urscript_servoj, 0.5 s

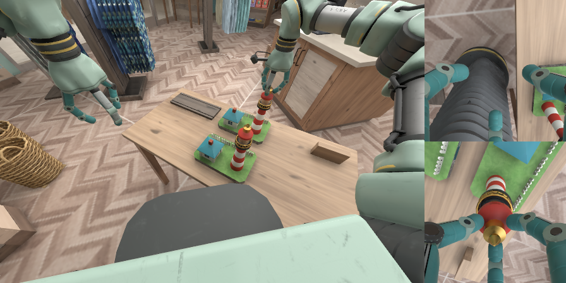R joints 114 40 -115 71 -103 107 -145, 582 -333 1012, -1 1 -100, 73 -69 -1, 30, tips 0 -23 147, 20 12 147, -19 12 146. L joints 111 44 -85 107 -118 131 2, 445 221 1078, 0 1 -100, 96 -27 0, 68, tips 0 42 147, 37 -21 147, -37 -21 147. Torso joints 313. Base. Camera 101 -13 1341, 61 -10 -79, -17 -99 0
servoj([1.9968, 0.7033, -2.0027, 1.2336, -1.8060, 1.8688, -2.5257]) # right
rq_move(202) # right
set_thumb([0.000, -0.023, 0.147]) # right
set_index([0.020, 0.012, 0.147]) # right
set_middle([-0.019, 0.012, 0.146]) # right
servoj([1.9383, 0.7752, -1.4922, 1.8641, -2.0548, 2.2895, 0.0294]) # left
rq_move(133) # left
set_thumb([0.000, 0.042, 0.147]) # left
set_index([0.037, -0.021, 0.147]) # left
set_middle([-0.037, -0.021, 0.147]) # left
set_torso([0.313])
set_base([0.000, 0.000, 0.0000])

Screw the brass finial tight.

servoj([2.0034, 0.6997, -2.0188, 1.2285, -1.7873, 1.8605, -2.8242]) # right
set_index([0.019, 0.012, 0.147]) # right
set_middle([-0.019, 0.011, 0.146]) # right
set_index([0.037, -0.020, 0.147]) # left
set_middle([-0.036, -0.021, 0.147]) # left
set_base([0.000, 0.000, 0.0003])
